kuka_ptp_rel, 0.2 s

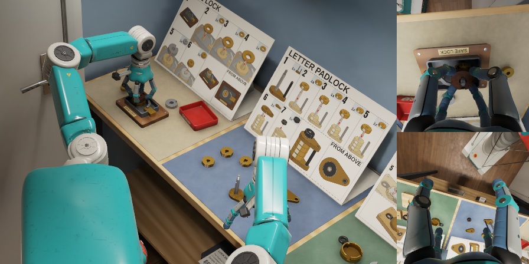R joints 125 35 -78 80 123 -98 -16, 418 -21 1090, 0 0 -100, 0 100 0, 126, tips 0 -73 123, 72 0 123, 0 72 123, -72 0 123. L joints 98 122 -108 81 -73 83 132, 255 727 902, -1 1 -100, -93 37 1, 36, tips 0 25 122, 25 0 122, 0 -25 122, -25 0 123. Torso joints 330. Base. Camera -7 -976 2215, 20 74 -65, 98 -21 7

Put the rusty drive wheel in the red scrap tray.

L: PTP_REL {A1 0.11, A2 0.31, A3 1.53, A4 -0.30, A5 -0.36, A6 1.70, A7 -0.11}
L: GRIP(21.3)
